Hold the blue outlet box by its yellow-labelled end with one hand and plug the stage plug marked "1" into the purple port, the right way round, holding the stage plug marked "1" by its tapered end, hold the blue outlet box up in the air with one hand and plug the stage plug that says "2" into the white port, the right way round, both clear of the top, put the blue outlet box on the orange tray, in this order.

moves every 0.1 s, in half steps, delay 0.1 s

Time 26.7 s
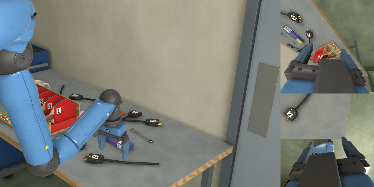C522 R485697583508599515584501446094e434667515 L388689641521592533402519509094e336663559

hold
B501502498
B504506494
B507511487
B511517480
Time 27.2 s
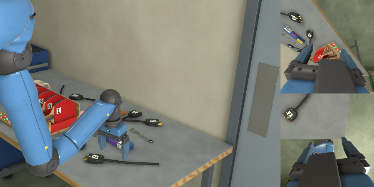C522 R485697582508599515584501445094e433667515 L389689642521592533402519510094e335663560

B515522475
B518527469
B521532463
R499500502 B524537457
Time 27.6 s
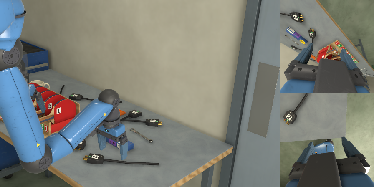C522 R484697581510599514579501438094e428667519 L394689649524592531404519518094e334663571

B528541452
L499500502 B530544449
B533547445
B535549441
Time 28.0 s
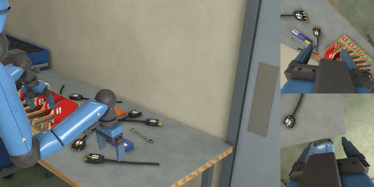C522 R483697580512599513568501427094e418667526 L404689661528592527407519533094e332663591

B537552438
B538554436
B539555435
B540556434
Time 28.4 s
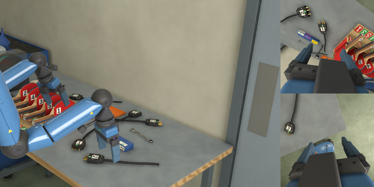C522 R481697579514599510553501415094e407667538 L419689673533592521416519550094e335663618

B540556433
B540555433
B539554435
B538554437
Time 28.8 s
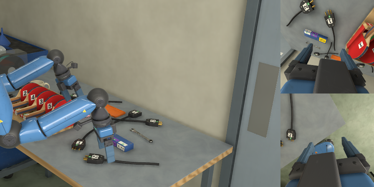C522 R478697578516599507534501406094e398667553 L437689683537592513428519566094e344663647

B536552439
B534549441
B532546445
B530543449
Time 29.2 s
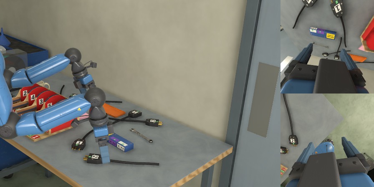C522 R476697578517599504516501401094e392667569 L456689689538592506441519579094e357663671

B527540453
B524536459
B521531464
B517527469
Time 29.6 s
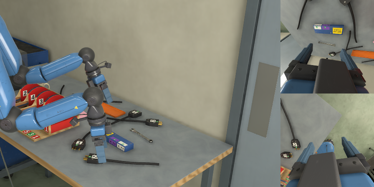C522 R475697578517599501502501400094e390667581 L470690691539592501453519586094e370663687

B513521475
B510516481
B507510488
B503505494
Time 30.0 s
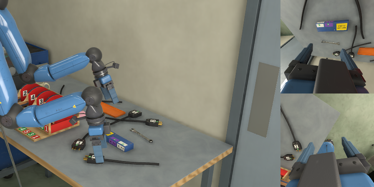C522 R474697578517599500495501400094e389667588 L477690691539592498459519589094e379663695

hold
hold
hold
hold
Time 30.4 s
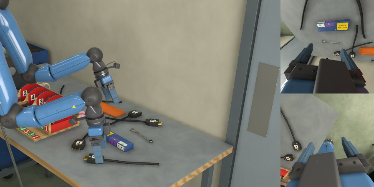C522 R473697577517599500494501400094e389667589 L477689690539592498460519590094e380663696

hold
hold
hold
hold
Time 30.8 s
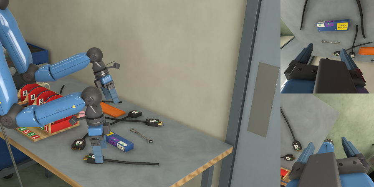C522 R474697577517599500495501400094e389667589 L477689690539592498460519590094e380663696

hold
R499500506500498500500 L500502500497496501500
R502504514500494500500 L502508501493490501500
R505508528499490502500 L502518501488480501500
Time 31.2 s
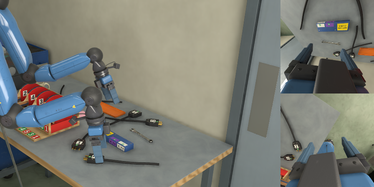C522 R474697578517599500496501400094e389667589 L477690690538592497458520588094e380663696

R507512543499486502500 L503524503485474504500
R508514554499480502500 L503526503482470505500
R507516562499476502500 L504526502482468505500
R505518566499476502500 L502528501482468505500
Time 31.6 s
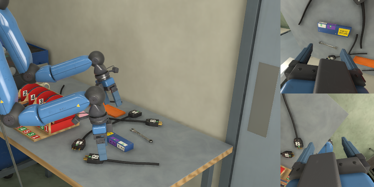C522 R475700588515599502509500400094e390667591 L478695691537593494440529575094e380663697

R503518567500476500500 L501528503482468505500
R500518568500474500500 L499526502482468505500
R496518568499474502500 L499526502481468507500
R493518569501476503500 L499526502481468507500
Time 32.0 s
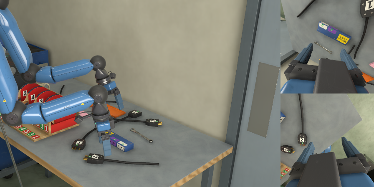C522 R475705604514599504528500404094e390667594 L478702691535593490422534553094e380663697

R493518569501476503500 L499526502484468506500
R491518568499476502500 L498526504484468506500
R488518567499474502500 L499526502481468507500
R484518565499474502500 L497526501483468508500
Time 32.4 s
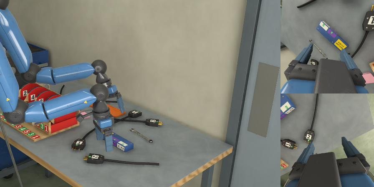C522 R473709619511599505546500411094e391667598 L478708692533593486410536527094e380663698

R481518566500476500500 L497524503483468508500
R478518564500476500500 L497524503483468508500
R474520563499476502500 L498524504483468508486
R473520565499476502500 L497524503485468509500
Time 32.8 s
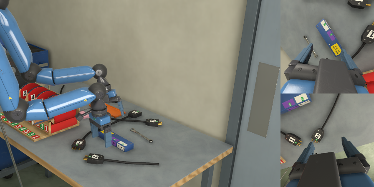C522 R469713634509599506562499422094e390667601 L478714692531593481405531499094e380663699

R471518564499476502500 L497524503485468509500
R468518560499474502500 L497524503485468509500
R467518560499474502500 L495524502484468510500
R465518559499476502500 L495522502484468510500
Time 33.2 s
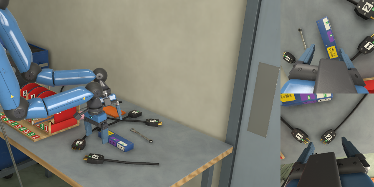C522 R462718648507600506576499435094e389666604 L477719693530593478407523471080e380663700

R461520557499476502500 L495522502485468509500
R460518554501476503500 L495522502485468509500
R459518552501476503500 L494522504484468510500
R462516545499478502500 L494520504484470510500
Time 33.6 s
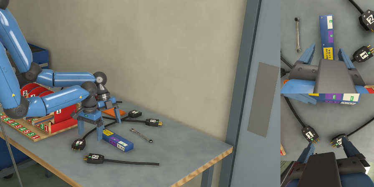C522 R454722660504600507587500450094e388666608 L476724693529592474416511447080e380663701

R468512536500482500500 L497518503487472509500
R478508525500488500500 L497514501490478507500
R485506513 L497508501494486504500
R493502506500498500500
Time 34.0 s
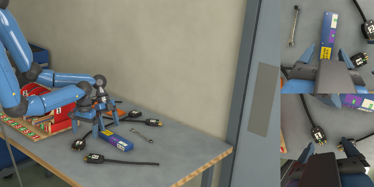C522 R447725667503600506592500461094e386666610 L475728694528591471428501431080e380663702

hold
R501498498
hold
L500500500
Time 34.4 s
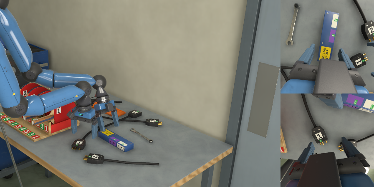C522 R447725667503600506592500461094e386666610 L475728694528591471428500430080e380663702

hold
L500502500
L500508500
L500518500
L500530500
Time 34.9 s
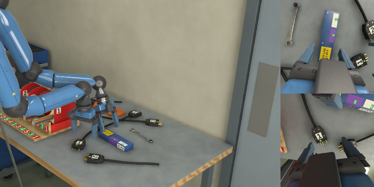C522 R447725667503600506592500461094e386666610 L475730694529591471428500430080e380663702

L500536500
L500538500
L500532500
L500522500
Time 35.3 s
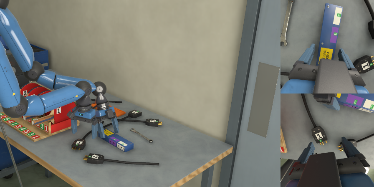C522 R447725667503600506592500461094e386666610 L475738694528591471428500430080e382662702

L500510500
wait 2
L500500500500500500460
L500500500500500500460
L500500500500500500460
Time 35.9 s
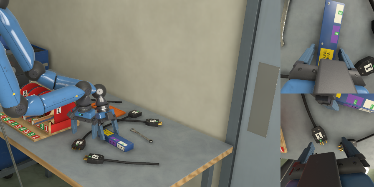C522 R447725667503600506592500461094e386666610 L475740694528591471428500430080e383661702

hold
L498500499500500500460
L498498499500500500460
L498498499500500500490
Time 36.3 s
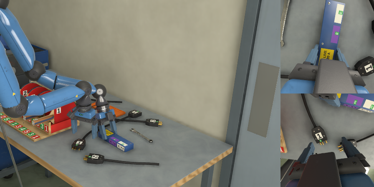C522 R447725667503600506592500461094e386666610 L475740694528591471428500430056e383661702

L500498500500500500490
R498500504500498500472 L500494500500500500490
R499504508 L500484500
R495508515499494502500 L501464503
R494512524497490501500 L502442505500498500500
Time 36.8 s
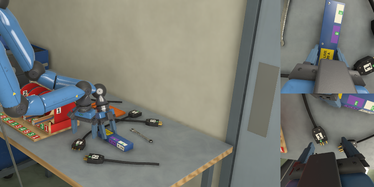C522 R447726668503600506593500462086e386666611 L475739694528592471428500430056e383662702

R492518533496488500500 L505430518498494499500
R486522542495486502500 L510434537496488498500
R483522543495484502500 L513446554496482500500
R485518539496484500500 L516460562497480501500
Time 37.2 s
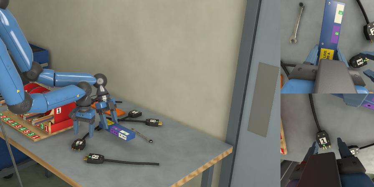C522 R445730675501600503596500471066e389664616 L476726698530591472432500427056e380663703

R488512527496488500500 L514474557497482501500
R493508516 L507486538498488499500
R494504508500498500500 L503490519498494499500
hold
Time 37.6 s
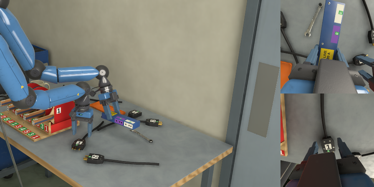C522 R442733682500600500598500479066e391662622 L479720710532591474442497419056e382661707

L500496500501500498500
hold
hold
R500508500
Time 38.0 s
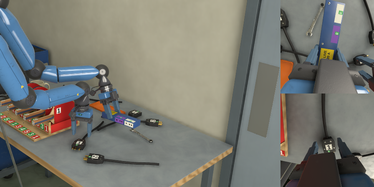C522 R442733682500600500598500480066e391661622 L479720711532591475443498418056e382661707

R500518500
R498532499
R499542497
R499536497
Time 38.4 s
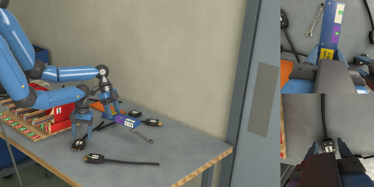C522 R442737682500600500598500480066e392661623 L479720711532591475443498418056e382661707

R500522500
R500510500
hold
hold
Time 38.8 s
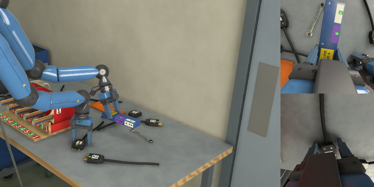C522 R442743682500600500598500480066e393660624 L479720711532591475443498418056e382661707

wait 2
R498500499500500500460
R498500499500500500460
R500498500500500500460
R500498500
